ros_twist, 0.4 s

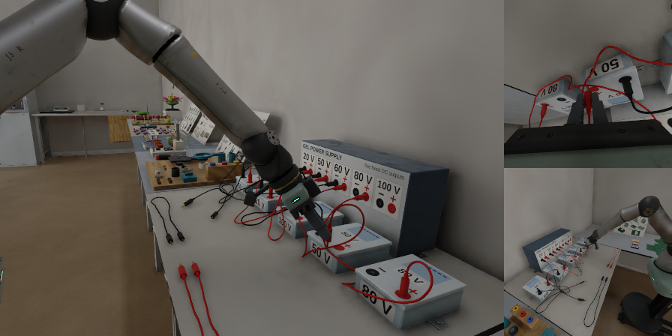R 692 -117 92, 47 -41 -78, 63 78 -3, 13. Base. Camera 236 -508 375, 55 80 -25, 83 -56 3

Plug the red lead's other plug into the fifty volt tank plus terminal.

twist: {linear: {x: 0.060, y: -0.017, z: 0.010}, angular: {x: 0.00, y: 0.00, z: 0.00}}
gripper: {position: 0.000}
cmd_vel: {linear: {x: 0.000, y: 0.000}, angular: {z: 0.000}}
